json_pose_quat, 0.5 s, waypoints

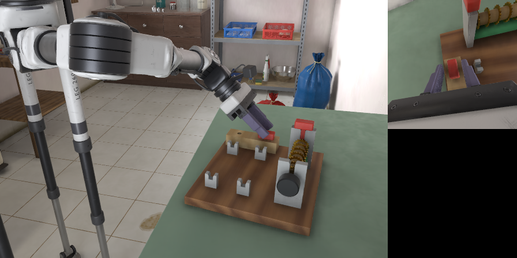R 699 302 75, 72 18 -68, 24 -97 0, 38. Camera 1025 -415 453, -55 71 -44, 80 60 -2
{"arm": {"position": [0.699, 0.302, 0.075], "rotation": [0.048, -0.909, -0.109, -0.400], "gripper": 0.038}}

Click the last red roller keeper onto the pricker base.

{"arm": {"position": [0.702, 0.304, 0.068], "rotation": [0.047, -0.910, -0.109, -0.397], "gripper": 0.000}}
